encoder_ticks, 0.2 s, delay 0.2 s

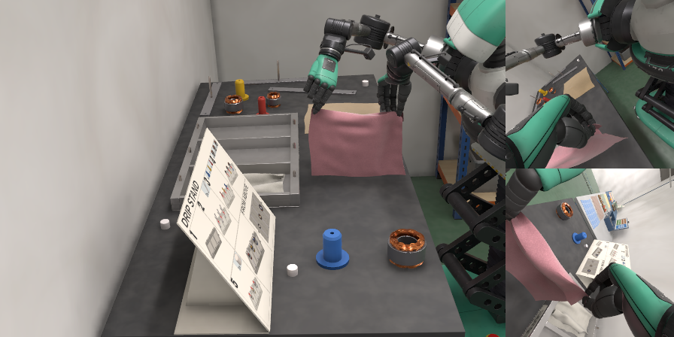R joints 124 36 -85 94 98 -62 -25, 592 -19 224, 42 -8 -90, 20 98 1, 0, tips 15 40 124, 17 55 125, 7 44 65, -10 42 58, -22 41 53. L joints 124 48 -79 116 130 -73 -29, 374 26 203, 0 0 -100, 19 98 0, 0, tips 15 -46 122, 19 -58 125, 3 -58 125, -13 -52 121, -27 -54 109. Torso joints 141. Base. Camera 928 1461 845, -9 -88 -46, -99 14 -7
3463,2459,1086,3116,3160,1343,1761,0,15,40,124,17,55,125,7,44,65,-10,42,58,-22,41,53,3455,2588,1145,3371,3524,1220,1723,0,15,-46,122,19,-58,125,3,-58,125,-13,-52,121,-27,-54,109,141,0,0,2048

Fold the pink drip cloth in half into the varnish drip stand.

3423,2518,1074,3179,3133,1377,1758,0,16,46,122,17,50,123,7,44,65,-10,43,57,-21,41,53,3432,2568,1103,3403,3476,1284,1738,0,19,-72,108,20,-39,117,4,-48,121,-13,-52,121,-28,-55,109,142,0,0,2048
